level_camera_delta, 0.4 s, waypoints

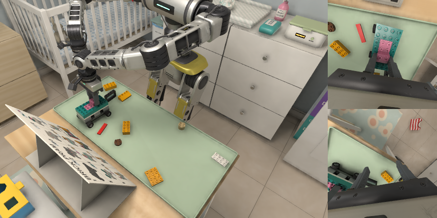R -363 674 912, 0 100 0, -9 0 100, 76. L -280 687 722, 0 100 0, -73 0 68, 31. Base. Camera 787, 3 71 70, 100 -4 0

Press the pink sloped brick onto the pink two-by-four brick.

R500499500 L500501501501501500515 B500500500
